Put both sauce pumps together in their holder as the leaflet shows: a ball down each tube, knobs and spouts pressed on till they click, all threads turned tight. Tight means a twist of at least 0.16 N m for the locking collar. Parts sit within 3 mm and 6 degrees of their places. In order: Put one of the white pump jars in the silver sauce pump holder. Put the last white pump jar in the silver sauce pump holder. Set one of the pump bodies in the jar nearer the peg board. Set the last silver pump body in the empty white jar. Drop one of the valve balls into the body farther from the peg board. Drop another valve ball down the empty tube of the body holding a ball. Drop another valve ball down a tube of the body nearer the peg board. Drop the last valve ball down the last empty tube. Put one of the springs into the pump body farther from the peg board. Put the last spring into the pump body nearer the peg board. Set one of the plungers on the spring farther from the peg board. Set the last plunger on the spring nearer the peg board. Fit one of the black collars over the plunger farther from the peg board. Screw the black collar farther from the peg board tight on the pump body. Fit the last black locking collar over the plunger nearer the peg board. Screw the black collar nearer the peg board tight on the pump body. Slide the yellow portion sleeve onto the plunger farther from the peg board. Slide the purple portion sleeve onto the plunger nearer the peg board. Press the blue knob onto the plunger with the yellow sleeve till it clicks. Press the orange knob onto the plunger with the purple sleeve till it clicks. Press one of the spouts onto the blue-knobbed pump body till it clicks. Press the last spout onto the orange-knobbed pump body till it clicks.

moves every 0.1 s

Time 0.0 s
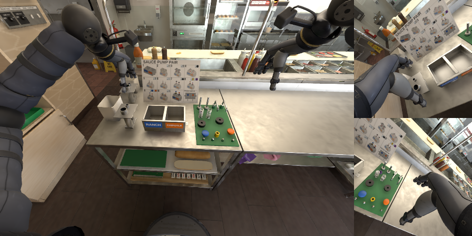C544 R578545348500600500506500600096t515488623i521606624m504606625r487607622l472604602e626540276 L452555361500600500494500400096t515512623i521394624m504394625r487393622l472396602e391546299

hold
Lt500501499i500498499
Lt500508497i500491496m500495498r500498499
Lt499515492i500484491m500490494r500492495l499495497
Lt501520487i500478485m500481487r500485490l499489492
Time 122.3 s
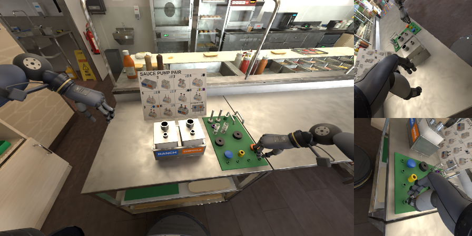C544 R598623317500600500408500539004t516537624i524556625m506557626r490540562l479539556e639554236 L426578331500600500400500496044t515483624i523424626m506423625r490460566l479461559e367546265

R463474506l500500498
R456477508r500501498l500501498e499501516
R452480509t500507498e497502523
R452481509
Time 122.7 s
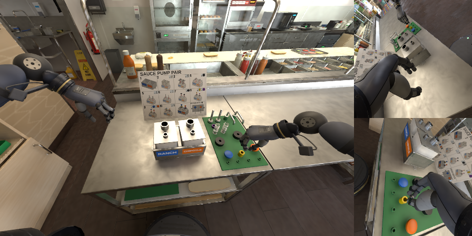C544 R579613320501600500408501539004t515537625i524555625m506557626r490541560l479540554e639555243 L426578331500600500400500496044t515483624i523424626m506423625r490460566l479461559e367546265

R452481509r499501499
R452480509l500500499
R453480508m500495498
R453480508r500501499
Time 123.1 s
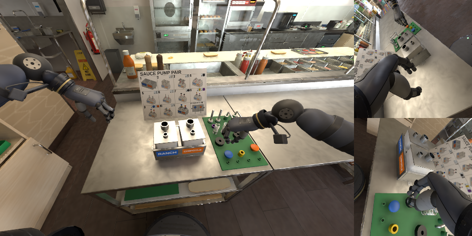C544 R558604324500600500408500539004t515537625i524555625m506557626r490542559l478540553e635557257 L426578331500600500400500496044t515483624i523424626m506423625r490460566l479461559e367546265

R452480509e484498539
R452481509
R453481509t500507498r500500499l500501499
R453480509
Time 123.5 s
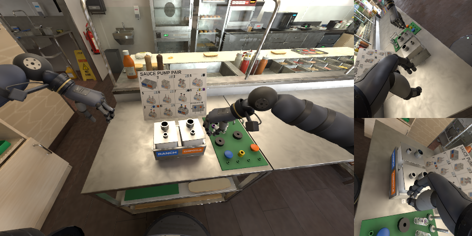C544 R539597328500600500408501539004t515537625i524555625m506557626r490542558l478541553e626557275 L426578331500600500400500496044t515483624i523424626m506423625r490460566l479461559e367546265

R454483508t500508498i499497499
R456488507
R467497506e476496525
R482508503e489500511
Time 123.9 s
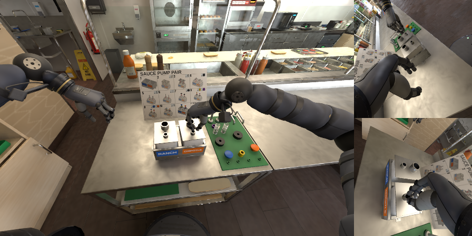C544 R520592331501600500408501539004t515537625i524555625m506557626r490542558l478541552e615555290 L426578331500600500400500496044t515483624i523424626m506423625r490460566l479461559e368546265

R494511501
R500507500
hold
hold
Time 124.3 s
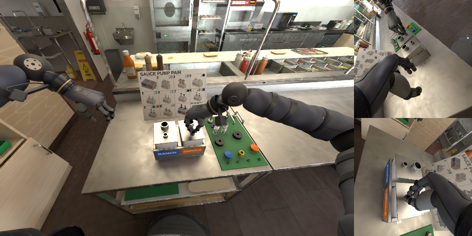C544 R519595332500600500408500539004t515537625i524555625m506557626r490542558l478541552e613556291 L426579331500600500400500496044t515483624i523424626m506423625r490460566l479461559e367546265

hold
R500499500t500504499i500499500m500497499
Rt500499500i500499500m500499500
R500499500t500498500i500501500m500502500
Rt500497500i500503500m500503500
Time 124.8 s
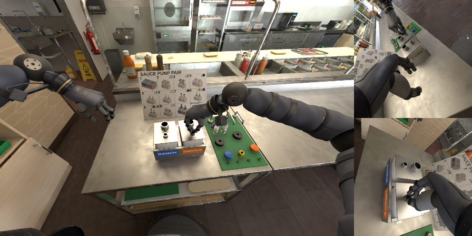C544 R519595332500600500408500539006t516535625i524556625m506558626r490542558l478541552e613556291 L426579331500600500400500496044t515483624i523424626m506423625r490460566l479461559e367546265

Rt500497500i500505500m500504500
R500499500t500493500i500508500m500507500r500500502l500500502
Rt500486499i500515500m500514499l501499504
R501498500m500512499r500497504l500499503
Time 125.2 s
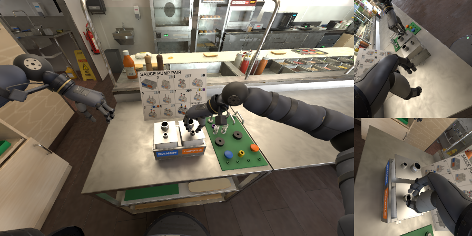C544 R519595332500600500408500539021t515529625i524564625m506566626r490542559l478541554e613556291 L426579331500600500400500496044t515483624i523424626m506423625r490460566l479461559e367546265

R502491501r500498504l501498503
R505485503500502500500m500502500r500498504l501498503
R517489511500506500500r500500502
R530497520500510500500r500500502l500500502
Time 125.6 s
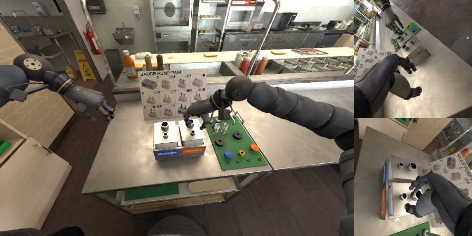C544 R523590334500600500410500543038t515520624i524573625m507573625r490540564l479539558e615554290 L426579331500600500400500496044t515483624i523424626m506423625r490460566l479461559e368546265

R537506524500512500500r500500502
R538513526500513500500
R538516526500513500500r500501501l500500501
R537517525500513500500
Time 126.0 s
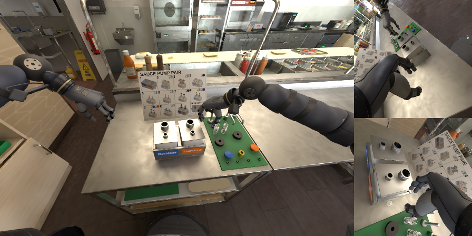C544 R539595345500600500420500559038t515520624i524573625m507573625r490540566l478539559e621557283 L426579331500600500400500496044t515483624i523424626m506423625r490460566l479461559e367546265

R537518525500513500500e509501489
R536519524500512500500e506502492
R529521520501509499500
R521525514501507499500
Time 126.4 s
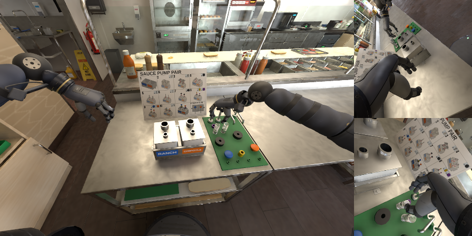C544 R554603355500600500431500572038t515520624i524573625m507573625r490540566l478539560e624558279 L426578331500600500400500496044t515483624i523424626m506423625r490460566l479461559e367546265

R511523507
R503517502500501500500
R500509500
R500503500
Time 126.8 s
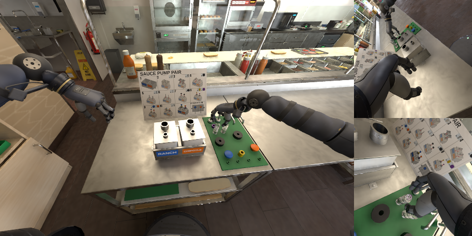C544 R557611357500600500434500575038t515520624i524573625m507573625r490540566l478539560e624561278 L426578331500600500400500496044t515483624i523424626m506423625r490460566l479461559e367546265

hold
hold
R500507500
R500514500
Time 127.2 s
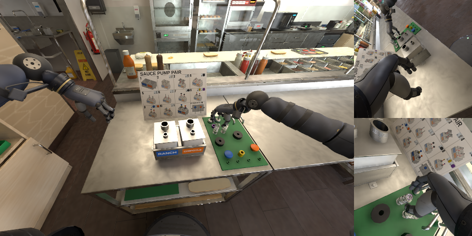C544 R557613357500600500433500575038t515520624i524573625m507573625r490540566l478539560e624562278 L426578331500600500400500496044t515483624i523424626m506423625r490460566l479461559e367546265

R500516500
R500514500
R500508500
hold
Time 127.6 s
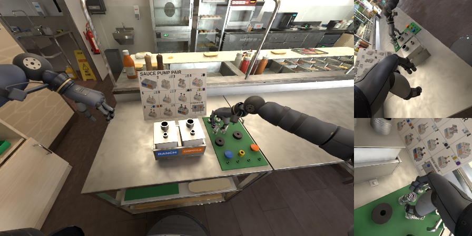C544 R557618358500600500433500575038t515520624i524573625m507573625r490540566l478539560e623564278 L426578331500600500400500496044t515483624i523424626m506423625r490460566l479461559e367546265

hold
Rt500504500i500495500m500496500
Rt500511500i500488500m500488500
Rt500511500
Rt500509500i500494500m500495500
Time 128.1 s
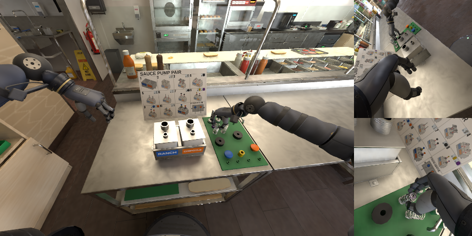C544 R557618358500600500433500575022t515527624i524564626m507564626r490540566l478539560e623564278 L426578331500600500400500496044t515483624i523424626m506423625r490460566l479461559e367546265

Rt500499500
Rt500504499i499497499m500498499r500500499l501500499
Rt500508497i499495498m499495497r500500497l501500497
Rt501511497i499494498m499494498
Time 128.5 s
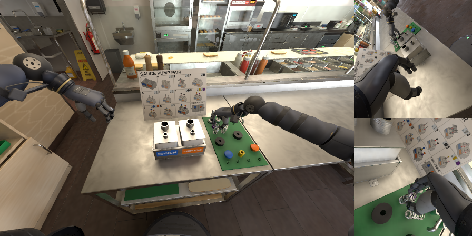C544 R557618358500600500433500575020t515528624i524563625m506563625r490540564l479539558e623564278 L426578331500600500400500496044t515483624i523424626m506423625r490460566l479461559e367546265

R500499500r500500497
R500491499t501511498i499494499m500494499r500500497l501501497
R498480499
R490468498r500500497
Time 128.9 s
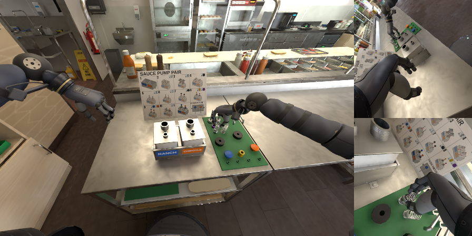C544 R556612357500600500434500575019t515528624i524562626m506563626r490540561l479540555e623563278 L426578331500600500400500496044t515483624i523424626m506423625r490460566l479461559e367546265

R482460496t500511497r500500497l500500498e497482508
R473459494
R467461492r500501497l500500498
R465462491
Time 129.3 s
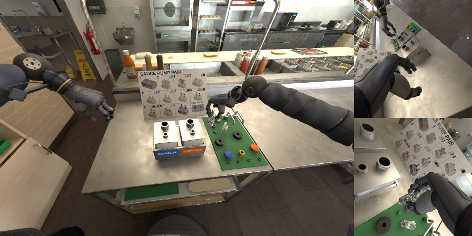C544 R544594354500600500434500575019t515528624i524562626m506563626r490541558l479540553e621556283 L426578331500600500400500496044t515483624i523424626m506423625r490460566l479461559e367546265

R465462492
R463464492r499501499l500501499
R460467490
R457474489
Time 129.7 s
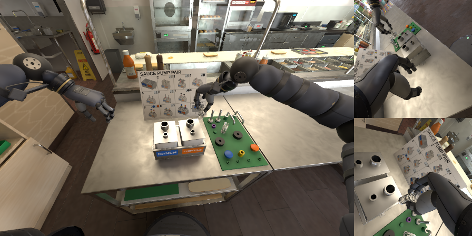C544 R527579350500600500434500575019t515528624i524562626m506563626r490542556l478541551e612549292 L426578331500600500400500496044t515483624i523424626m506423625r490460566l479461559e367546265

R454480489r500502499l500501499e473483521
R451485489
R450489489
R450491488
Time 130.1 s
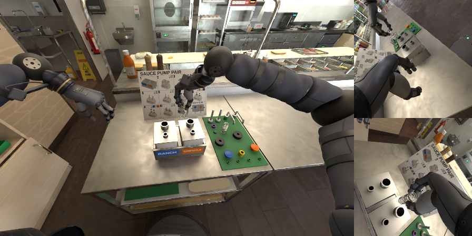C544 R505573345500600500434501575019t515528624i524562626m506563626r490543556l478542551e598542302 L426578331500600500400500496044t515483624i523424626m506423625r490460566l479461559e368546265

R451492488
R456498489
R464507491e472495510
R479513495e483502506
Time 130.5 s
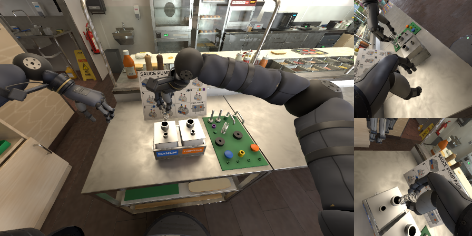C544 R487574341501600500434501575019t515528624i524562626m506563626r490543556l478542551e583539309 L426578331500600500400500496044t515483624i523424626m506423625r490460566l479461559e368546265

R493516498e496507502
R500511499e499507501
R501503500e501502500
hold
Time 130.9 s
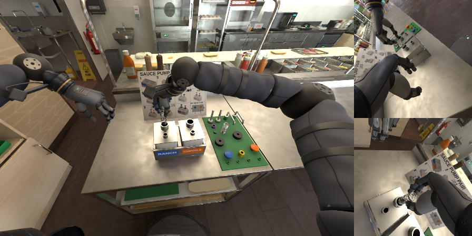C544 R486578341500600500433500575019t515528624i524562626m506563626r490543556l478542551e581541309 L426578331500600500400500496044t515483624i523424626m506423625r490460566l479461559e367546265

hold
R501501500501500500500
R502503499502500501500
R501506498
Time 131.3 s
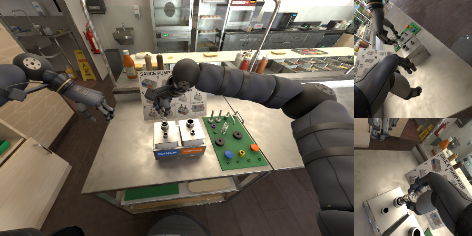C544 R487579341500600501434499575019t515528624i524562626m506563626r490543556l478542551e582542309 L426578331500600500400500496044t515483624i523424626m506423625r490460566l479461559e367546265

R500508499
R500511500
R500514500
R500519500
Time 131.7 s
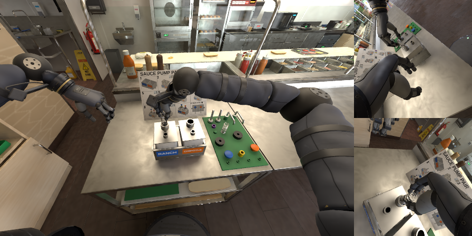C544 R487583341499600501433499575019t515528624i524562626m506563626r490543556l478542551e583545309 L426578331500600500400500496044t515483624i523424626m506423625r490460566l479461559e368546265

R500523500
R500520499
R500514499
R501508500
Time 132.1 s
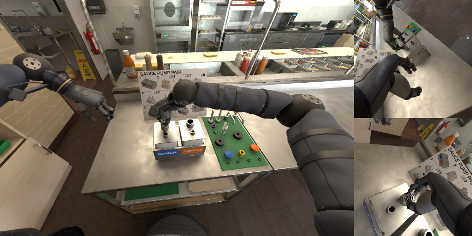C544 R487592340500600501433499575019t515528624i524562626m506563626r490543556l478542551e583550309 L426578331500600500400500496044t515483624i523424626m506423625r490460566l479461559e368546265

hold
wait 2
R500499500t500505499i499497499m500497499
Rt500501500i500499500m500499500
R500498500t500499500i500502500m500502500
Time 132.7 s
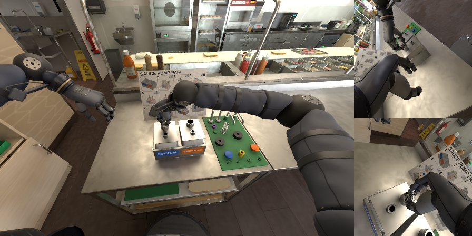C544 R487592341499600501433499575020t515527624i524563626m506563626r490543556l478542551e583550309 L426578331500600500400500496044t515483624i523424626m506423625r490460566l479461559e368546265

Rt500498500i500503500m500503500
Rt500497500i500504500m500504500
R500499500t500492500i500510500m500509500r500499502l500499501
R503491500t500494500r500496504l501498505
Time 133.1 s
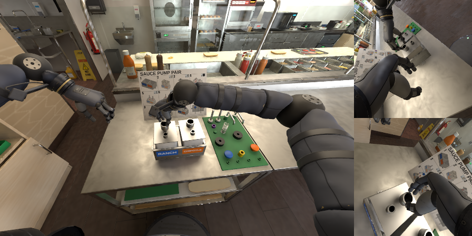C544 R487592341499600501433499575029t515524625i524568626m506568626r490543556l478542551e583550309 L426578331500600500400500496044t515483624i523424626m506423625r490460566l479461559e367546265

R508484501t500496500r500499505l500499504
R523487505i500501500r500499503l501498504
R538495508m500500499r500501505l500499504e532498487
R547502510l501499504e539501482
